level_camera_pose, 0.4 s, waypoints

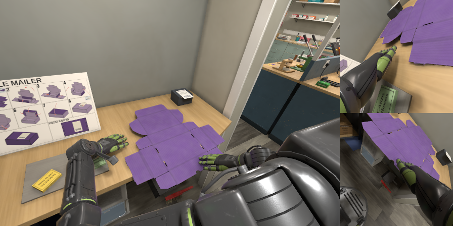R 274 607 406, 3 100 -2, -75 3 66, 29, tips 56 104 74, 27 141 100, 4 154 101, -17 145 98, -39 122 86. L -198 598 470, 2 99 16, -28 16 -95, 28, tips 56 -104 75, 27 -141 100, 5 -153 102, -18 -145 97, -40 -120 89. Base. Camera 1454, 6 58 82, 100 -10 0
R569652352503600498425503566029t500500500i500500500m500500500r500500500l500500500 L451649368502599516472516405028t500500500i500500500m500500500r500500500l500500500 B500500500

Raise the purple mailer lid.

R569653352503600497425504566028i500502497m500498502l499502498 L446655379502596526455525414028i500498497r500499500l500498497
